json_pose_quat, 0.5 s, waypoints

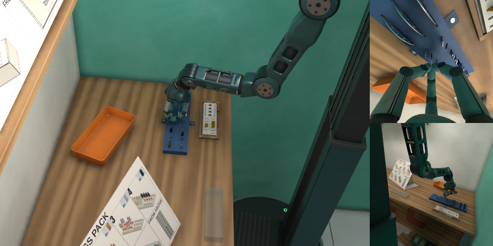R 485 -62 61, 14 21 -97, -47 87 12, 0, tips 0 -7 152, 7 4 152, -4 3 151. Base. Camera 266 1198 1292, 9 -71 -70, -98 -19 6
{"arm": {"position": [0.485, -0.062, 0.061], "rotation": [0.095, -0.235, 0.963, 0.087], "gripper": 0.000, "thumb": [0.000, -0.007, 0.152], "index": [0.007, 0.004, 0.152], "middle": [-0.004, 0.003, 0.151]}, "base": [0.000, 0.000, 0.000]}

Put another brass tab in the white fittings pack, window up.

{"arm": {"position": [0.409, -0.092, 0.081], "rotation": [0.102, 0.010, 0.990, 0.093], "thumb": [0.000, -0.001, 0.149], "index": [0.000, -0.001, 0.148], "middle": [0.001, 0.000, 0.148]}, "base": [0.000, 0.000, -0.001]}
